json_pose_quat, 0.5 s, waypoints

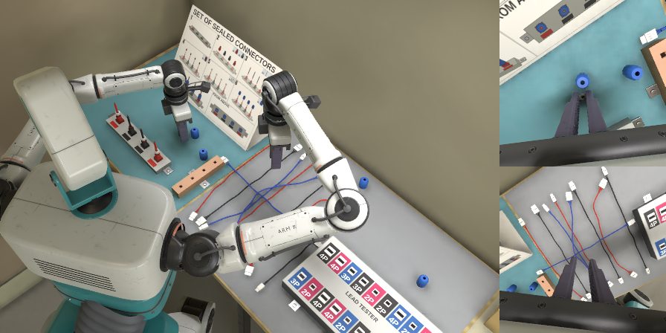R 384 -319 194, 0 0 -100, -94 -34 0, 24. L 533 1 15, 0 0 -100, -83 -56 0, 14. Base. Camera -412 -464 1278, 57 15 -81, 26 -97 0
{"right": {"position": [0.384, -0.319, 0.194], "rotation": [0.001, 0.819, -0.574, 0.000], "gripper": 0.024}, "left": {"position": [0.533, 0.001, 0.015], "rotation": [0.000, 0.884, -0.468, 0.000], "gripper": 0.014}, "base": [0.000, 0.000, 0.000]}

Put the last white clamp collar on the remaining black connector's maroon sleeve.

{"left": {"position": [0.527, 0.030, 0.073], "gripper": 0.010}}
